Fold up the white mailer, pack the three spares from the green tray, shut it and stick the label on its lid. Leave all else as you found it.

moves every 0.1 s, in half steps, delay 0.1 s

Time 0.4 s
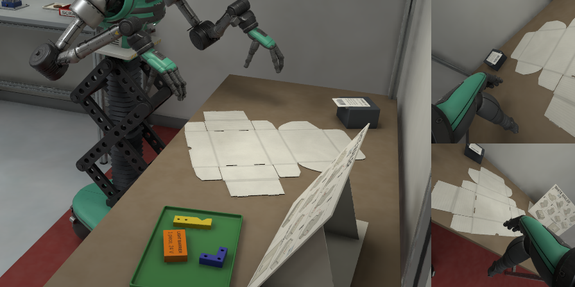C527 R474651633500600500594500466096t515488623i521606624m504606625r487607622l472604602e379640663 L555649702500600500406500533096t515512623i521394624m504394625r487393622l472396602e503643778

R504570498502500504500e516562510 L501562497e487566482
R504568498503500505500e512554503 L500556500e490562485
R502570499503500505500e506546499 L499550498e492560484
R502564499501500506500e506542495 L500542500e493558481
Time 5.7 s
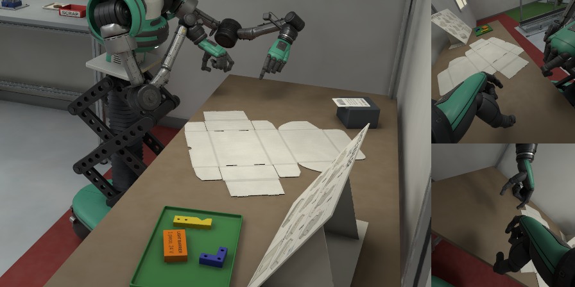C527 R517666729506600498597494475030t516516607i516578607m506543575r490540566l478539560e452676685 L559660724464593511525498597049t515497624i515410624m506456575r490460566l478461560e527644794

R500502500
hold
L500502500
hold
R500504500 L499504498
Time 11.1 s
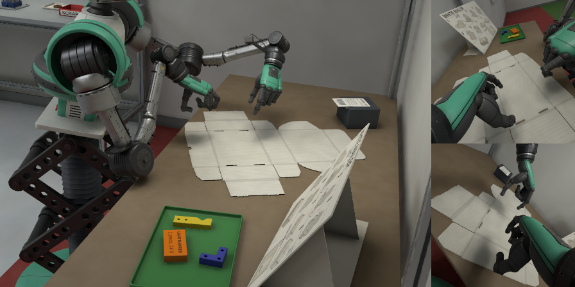C527 R502666633506600500599494509030t516516607i516578608m506543575r490540566l478539560e456676569 L543660642462593498491498600049t515497624i515410624m506456575r490460566l478461560e490644697

B500488505
B501489504
B501489504
B501490504
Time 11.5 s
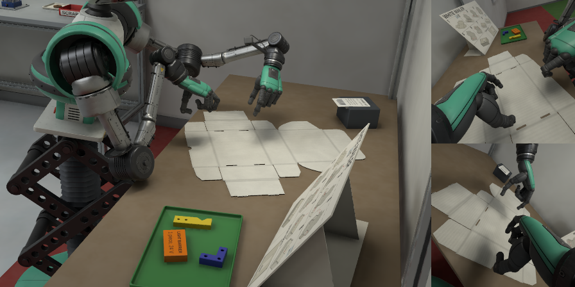C527 R502666629506600500599494511030t516516607i516578608m506543575r490540566l478539560e457676565 L543660639462593498490498599049t515497624i515410624m506456575r490460566l478461560e489644693

B500490504
B500491503
B500492503
B500493503
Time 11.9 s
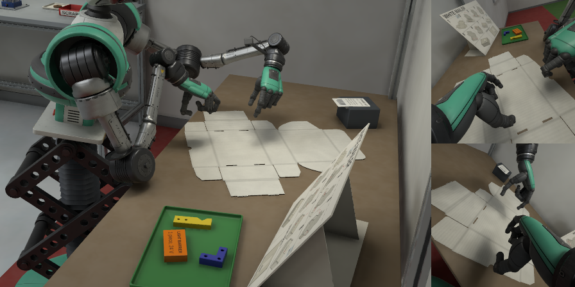C527 R502666626506600500599494512030t516516607i516578608m506543575r490540566l478539560e458676562 L543660636462593498489498599049t515497624i515410624m506456575r490460566l478461560e489644690

B500493503
B501494502
B501495502
B500496502
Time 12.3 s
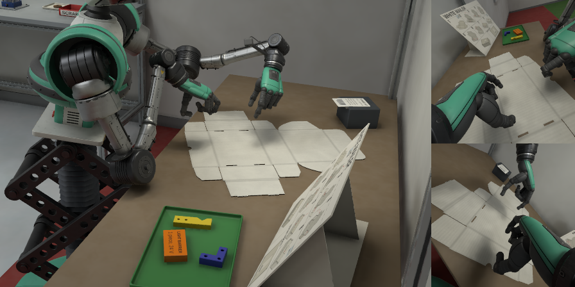C527 R502666624506600500599494512030t516516607i516578608m506543575r490540566l478539560e459676559 L543660635462593497488498599049t515497624i515410624m506456575r490460566l478461560e488644688

hold
B500498501
hold
hold
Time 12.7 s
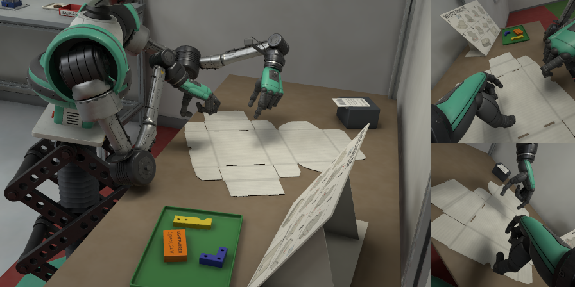C527 R502666624506600500599494513030t516516607i516578608m506543575r490540566l478539560e459676558 L543660634463593497488498599049t515497624i515410624m506456575r490460566l478461560e488644687

hold
hold
hold
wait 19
R496514500501500497500 L500516496e499498507
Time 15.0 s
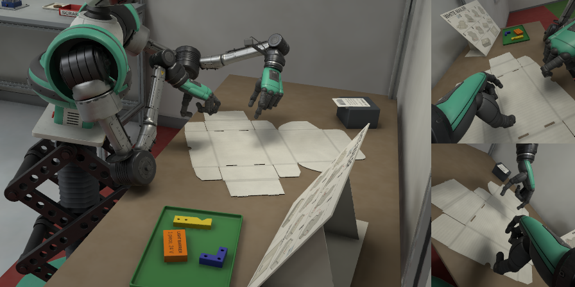C527 R502666624506600500599494513030t516516607i516578608m506543575r490540566l478539560e459676558 L543660634462593497488498599049t515497624i515410624m506456575r490460566l478461560e488644687

R489528501 L500532491e496498511
R479552502501498493500 L500560482500498500500e493510504
R472566502502498490500 L498580474
R475572499502498490500 L497586475
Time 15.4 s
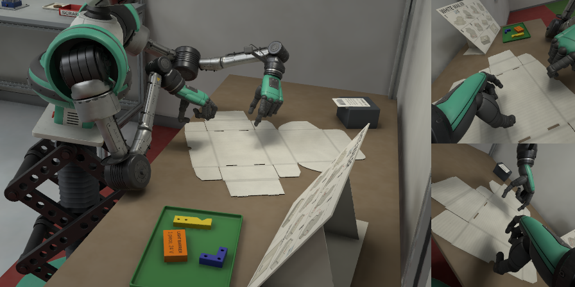C527 R500673624510600501599490513030t516516607i516578608m506543575r490540566l478539560e456677554 L543668632462593497487498599049t515497624i515410624m506456575r490460566l478461560e487645688

R482562500 L497572481
R491550500501500497500 L500554491
R496538502 L501542497
R500522500 L500524500501498497500
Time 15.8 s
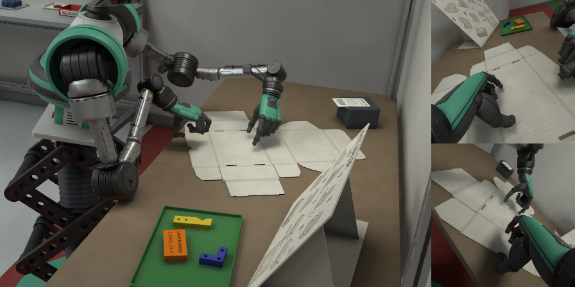C527 R497684624513599502598487514030t516516607i516578608m506543575r490540566l478539560e449678545 L543681628462592497487498599049t515497624i515410624m506456575r490460566l478461560e485649685

hold
hold
hold
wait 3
L500508500
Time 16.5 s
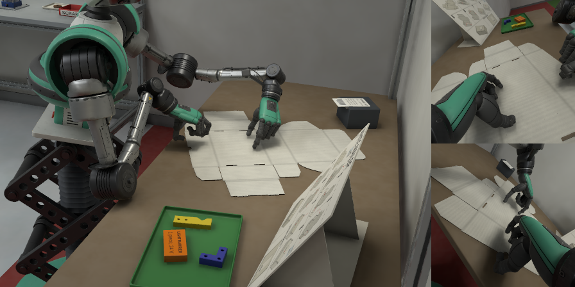C527 R497686624513599502598487514030t516516607i516578608m506543575r490540566l478539560e448678544 L543683628463593497486498599049t515497624i515410624m506456575r490460566l478461560e485650685

L500514500
L500518500
L498520501
L498524501i499500501
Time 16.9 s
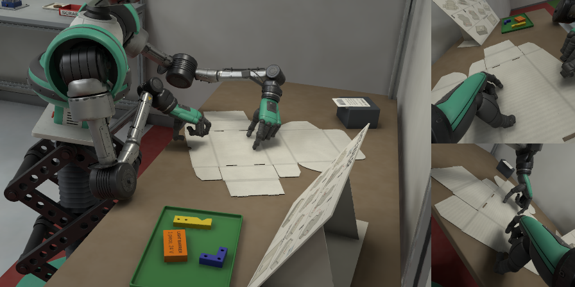C527 R497686624513599502598486514030t516516607i516578608m506543575r490540566l478539560e448678544 L543684628464593496486499599048t515497624i516411624m506456575r490460566l478461560e484650685

L498528501
L498532501504500503500
L496534502t499499501
Li497498500
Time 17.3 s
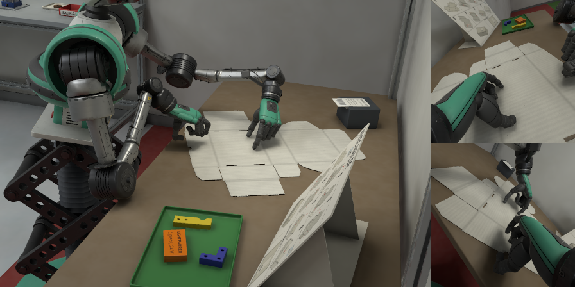C527 R496686624514599502598486514030t516516607i516578608m506543575r490540566l478539560e448678544 L544684628464593494486501599048t517497624i517411625m506456575r490460566l478461560e484651685

L496536502t498499501
hold
Lt497498500i496497500
hold
Li496496500
Lt496498500
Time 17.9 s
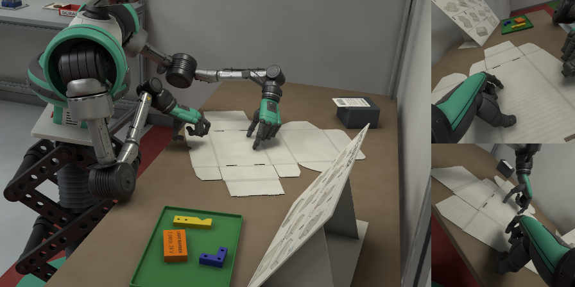C527 R496686624514599502598486514030t516516607i516578608m506543575r490540566l478539560e448678544 L544684628464593495486501599048t516497624i516412625m506456575r490460566l478461560e485650685

L496536502i495496500
Lt496497500i495496499
R504504500 L496538502
R504506500e502486495 Lt496497500i496495499e493494495
Re497474490 Le490482489
R504502500e492464488 Le489472487
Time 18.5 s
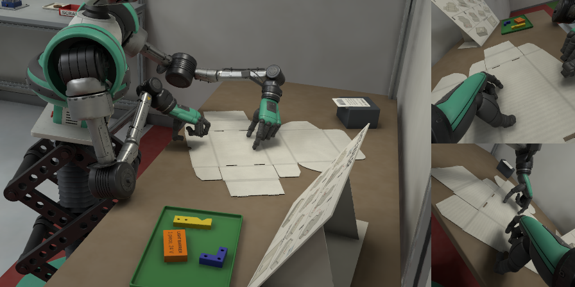C527 R496686624514599502598486514030t516516607i516578608m506543575r490540566l478539560e448678544 L543684628464593495487500599048t516497624i515411625m506456575r490460566l478461560e485650685

R504504500500500500500e490468489 Li495495499e491474487
R504502500e492474493 L499536503
R504504500 L499536503t496497500
L499538503
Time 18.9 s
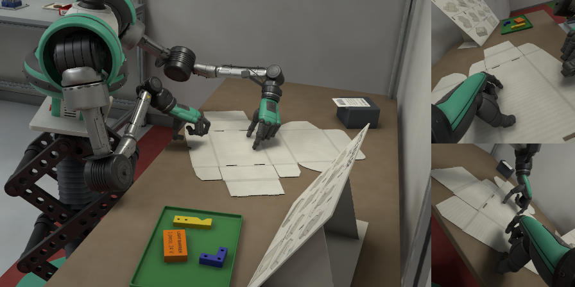C527 R496685624514599502598486514030t516516607i516578608m506543575r490540566l478539560e446671541 L543684628464593495487500599048t515496624i515411625m506456575r490460566l478461560e484644682

R506506499 Li496495499
hold
L498536501
hold
R504504500
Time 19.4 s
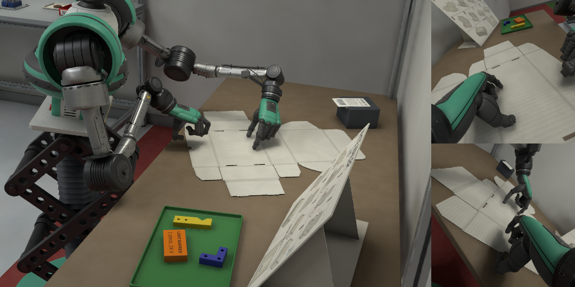C527 R496686624514599502598486514030t516516607i516578608m506543575r490540566l478539560e446671541 L543684628464593495487500599048t516496624i515411625m506456575r490460566l478461560e484643682

R504508500
R504510500 Lt497498499
R504512500
R504512500 Lt497498500
R504512500
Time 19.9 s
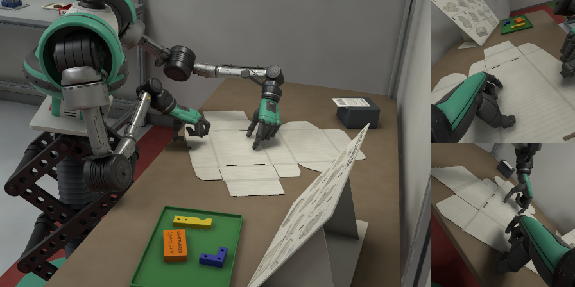C527 R496687624514599502598486514030t516516607i516578608m506543575r490540566l478539560e446671541 L543684628464593495487501599048t516496623i515410625m506456575r490460566l478461560e483643682

R506512499
R506510499
R504510500
R504512500
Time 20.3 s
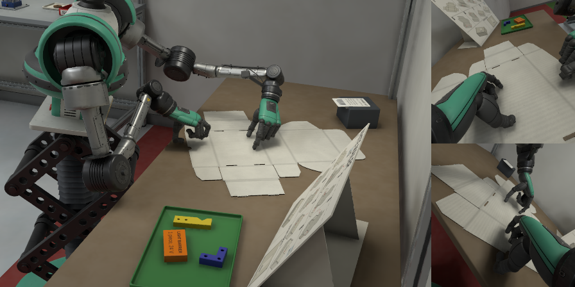C527 R496688624514599502598486514030t516516607i516578608m506543575r490540566l478539560e445671541 L543684628464593495487501599048t516497624i515411625m506456575r490460566l478461560e483643682

R504512500
R504512498 Li495494500
R504510500 Lt497498501
R504508500
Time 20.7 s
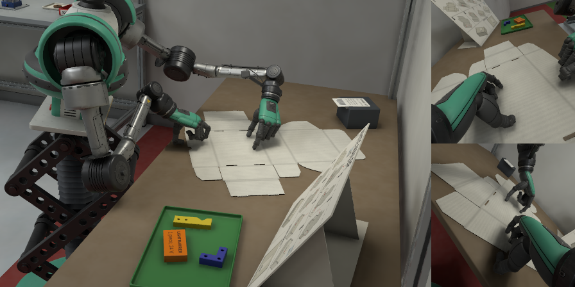C527 R496690624514599502598486514030t516516607i516578608m506543575r490540566l478539560e445671540 L543684628464593495487501599048t516497624i515411625m506456575r490460566l478461560e483643682

Li495494499
hold
Li495494498
hold
hold
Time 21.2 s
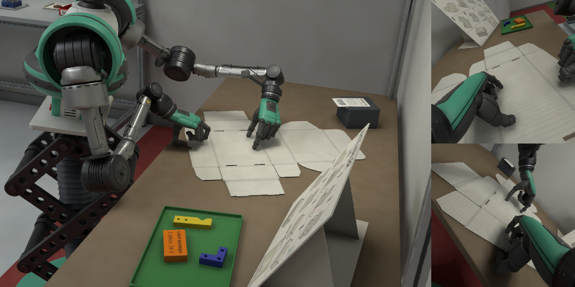C527 R496690624514599502598486514030t516516607i516578608m506543575r490540566l478539560e445671540 L543684628464593495487501599048t515496624i515411625m506456575r490460566l478461560e483643682

R506506499 Li496493498
R509506500
hold
R504504500
Lt497498500
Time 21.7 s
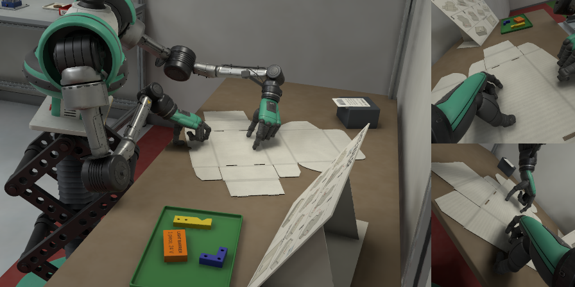C527 R497690624514599502598486514030t516515607i516578608m506543575r490540566l478539560e445671540 L543684628464593496487500599048t515496624i515410624m506456575r490460566l478461560e484643682

hold
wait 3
R506504499 Li495493500
R509504500 Lt497499500
R512504501 Li496493500
